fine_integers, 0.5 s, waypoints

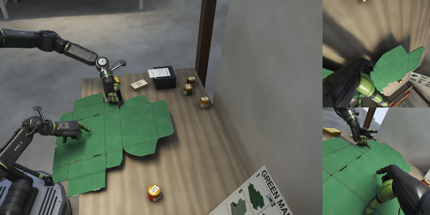R 434 43 35, 15 25 -96, 91 34 23, 71, tips 13 -15 121, 21 101 126, 5 40 64, -9 37 59, -21 38 54. L 607 226 91, 36 -93 5, -17 -1 99, 72, tips 15 16 122, 21 -102 125, 6 -40 64, -9 -38 58, -21 -37 55. Base. Camera 824 -827 989, -1 75 -67, 100 2 1
43418,4335,3514,-17347,-25602,-4588,7063,1287,-1495,12137,2081,10120,12563,549,4016,6396,-950,3746,5872,-2099,3785,5430,60724,22568,9142,15281,1570,4283,7223,1510,1612,12162,2071,-10187,12542,561,-4034,6386,-948,-3787,5830,-2099,-3739,5462,0,0,0

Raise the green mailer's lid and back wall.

44978,4488,4510,-16905,-24247,-641,7083,1349,-1494,12136,2109,10546,12383,550,4017,6388,-1005,3744,5934,-2039,3727,5481,60726,22583,9186,15256,1529,4332,7567,1508,1597,12110,2189,-10869,12342,563,-4036,6378,-944,-3780,5905,-2049,-3749,5446,5,-3,0
